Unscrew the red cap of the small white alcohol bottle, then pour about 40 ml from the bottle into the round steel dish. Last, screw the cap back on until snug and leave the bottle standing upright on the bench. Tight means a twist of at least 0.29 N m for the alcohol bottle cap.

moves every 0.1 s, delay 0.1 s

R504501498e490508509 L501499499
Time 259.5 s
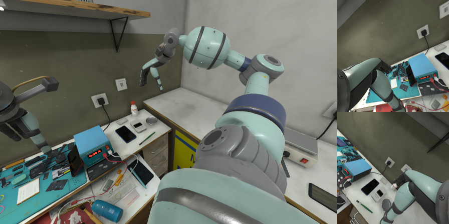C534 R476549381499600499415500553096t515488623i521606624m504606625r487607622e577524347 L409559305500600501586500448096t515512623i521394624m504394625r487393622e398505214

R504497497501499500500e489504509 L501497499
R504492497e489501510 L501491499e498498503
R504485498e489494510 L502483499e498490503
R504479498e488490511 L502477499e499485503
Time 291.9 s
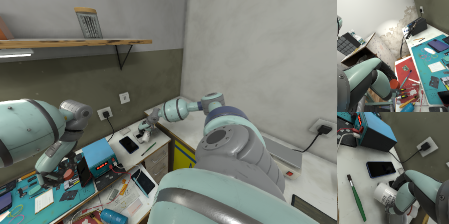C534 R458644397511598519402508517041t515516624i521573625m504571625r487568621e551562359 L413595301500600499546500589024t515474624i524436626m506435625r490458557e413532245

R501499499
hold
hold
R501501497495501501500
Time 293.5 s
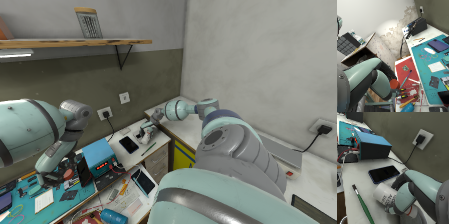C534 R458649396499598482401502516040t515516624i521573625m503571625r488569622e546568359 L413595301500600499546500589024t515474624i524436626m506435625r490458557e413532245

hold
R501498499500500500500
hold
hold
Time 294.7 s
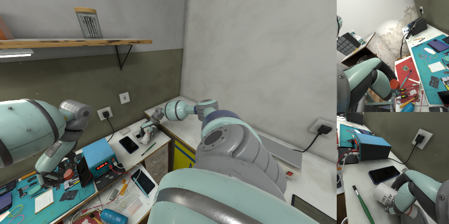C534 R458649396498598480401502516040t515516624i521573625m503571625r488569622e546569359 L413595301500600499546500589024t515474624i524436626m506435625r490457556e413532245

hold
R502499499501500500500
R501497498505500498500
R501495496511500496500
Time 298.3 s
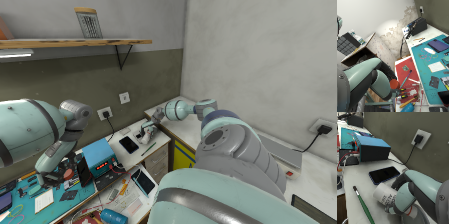C534 R458649396497597477401500516040t515516624i521573625m503571625r488569622e545569359 L413595301500600499546500589024t515474624i524436626m506435625r490457556e413532245

hold
R501498499501500500500
R501497498506500498500
R501496497511500496500
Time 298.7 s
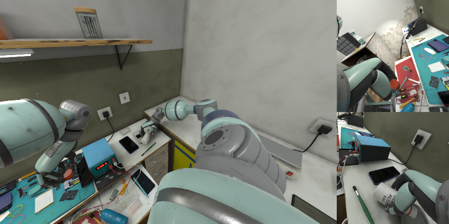C534 R458649396497598478401500516040t515516624i521573625m503571625r488569622e545569359 L413595301500600499546500589024t515474624i524436626m506435625r490457556e413532245

R501494496515500495500
R500492496517500495500
R501491496517500494500
R501491497516500494500
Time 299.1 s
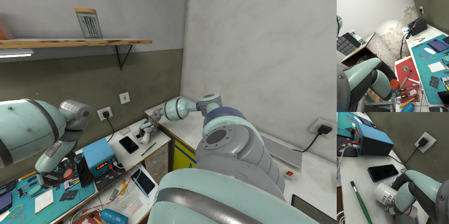C534 R458647396505600501401504516040t515516624i521573625m503571625r488569622e548563360 L413595301500600499546500589024t515474624i524436626m506435625r490457556e413532245

R501493499511500497500
hold
hold
hold
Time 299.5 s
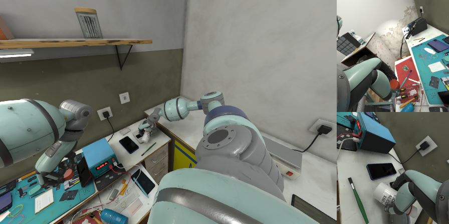C534 R458645396508599513402506517040t515516624i521573625m503571625r488569622e550561360 L413595301500600499546500589024t515474624i524436626m506435625r490457556e413532245

hold
hold
R501499499502500499500
R501498499505500498500
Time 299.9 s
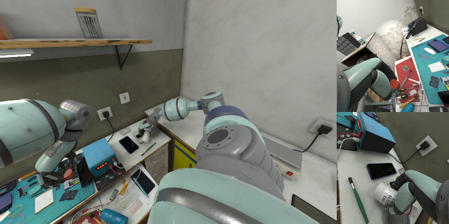C534 R458645396509599513402506517040t515516624i521573625m503571625r488569622e550561360 L413595301500600499546500589024t515474624i524436626m506435625r490457556e413532245

R501495498509500497500
R501493497513499496500
R499492496516498495500
R498491494518497495500
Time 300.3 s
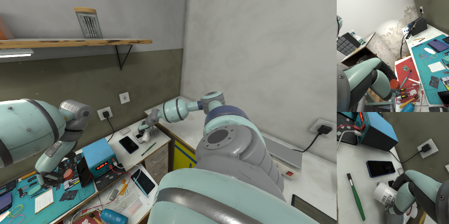C534 R458643397514595528402509517040t515516624i521573625m503571625r488569622e551560360 L413595301500600499546500589024t515474624i524436626m506435625r490457556e413532245

R497489491518495496500
R496488489518494496500
R494487487517493497500
R493487484517491498500
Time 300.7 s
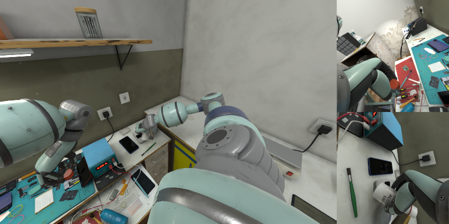C534 R456639395516585550402511514040t515516624i521573625m503571625r488569622e551561359 L413595301500600499546500589024t515474624i524436626m506435625r490457556e413532245

R493486482516490498500e488508501
R493487480515489498500e488505502
R491486478515488499500e488508501
R490487476514488500500
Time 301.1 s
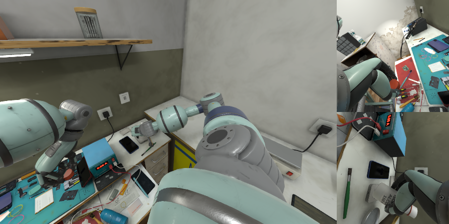C534 R452632387508568573401512501040t515516624i521573625m503571625r488569622e550562360 L413595301500600499546500589024t515474624i524436626m506435625r490457556e413532245

R490488473513487500500
R490490472512486500500
R489491469511485501500
R488491467510484501500
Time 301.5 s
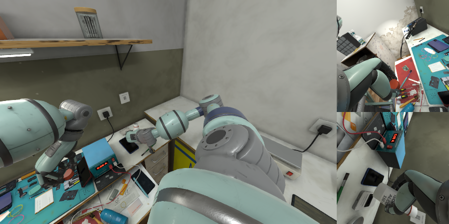C534 R447627378495554584402512486040t515516624i521573625m503571625r488569622e549564359 L413595301500600499546500589024t515474624i524436626m506435625r490457556e413532245

R487492465509483501500
R487493463508483501500
R486495461507483502500
R486495460506482502500
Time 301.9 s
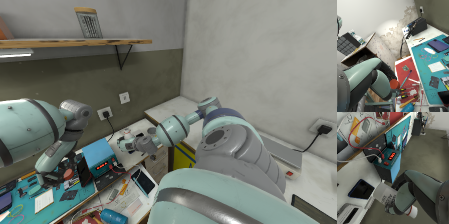C534 R439623361470541586409514462040t515516624i521573625m503571625r488569622e548567359 L413595301500600499546500589024t515474624i524436626m506435625r490457556e413532245

R486496460505481502500e486507501
R486497459503482502500
R485498459502482502500 L502499498502500500500
R485499458502481501500 L501499498503500499500
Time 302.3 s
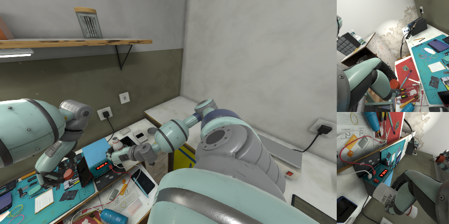C534 R432621343447534577422515440040t515516624i521573625m503571625r488569622e545570358 L413595301500600500546500589024t515474624i524436626m506435625r490457556e413532245

R485499458502481501500 L501499497505500497500
R485498458502481502500 L500499496507500496500
R485499458501482502500 L500499496509500496500
R484499458501481501500e472507500 L500499496510500495500
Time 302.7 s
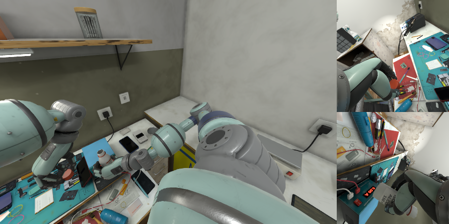C534 R424621325426530560441516421040t515516624i521573625m503571625r488569622e540574358 L413595301504600508546491588024t515474624i524436626m506435625r490457556e409531241

R485499459502482501500e470504501 L501499497508500495500
R485499461502482502500e470504500 L501499497506500496500
R488499467501485502500 L501499498504500498500
R491499474500488501500 L501500498503500499500
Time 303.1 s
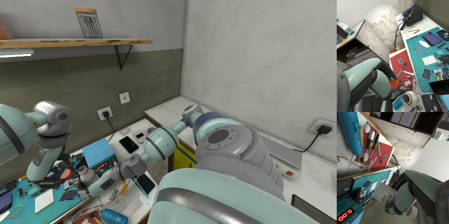C534 R416620307412527540464517408040t516516624i521573625m503571625r488569622e531576358 L413595300510598519545478587024t515474624i524436626m506435625r490457556e403531235

R494499481500492500500
R497499489501495500500 L502499499
R499499494
R501500498500499500500
